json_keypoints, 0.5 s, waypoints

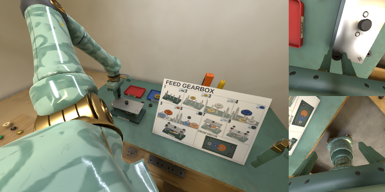R 411 -26 249, 0 0 -100, 0 -100 0, 110. L 229 626 98, -1 1 -100, -74 -67 0, 25. Base. Head 62 39. Camera 131 77 524, 37 69 -63, 88 -47 0
{"right": {"points": [410.6, -25.9, 369.2, 410.6, 39.0, 249.1, 410.6, -91.0, 249.3]}, "left": {"points": [229.9, 625.5, 217.8, 212.5, 611.1, 97.8, 245.8, 641.2, 97.8]}, "base": [0.0, 0.0, 0.000], "head": [1.082, 0.677]}

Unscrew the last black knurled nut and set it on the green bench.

{"right": {"points": [411.4, -26.1, 368.9, 411.4, 38.9, 248.9, 411.3, -91.1, 248.9]}, "left": {"points": [229.8, 624.7, 219.1, 225.1, 598.4, 98.9, 233.6, 652.6, 99.2]}, "base": [-0.1, 0.0, 0.000]}
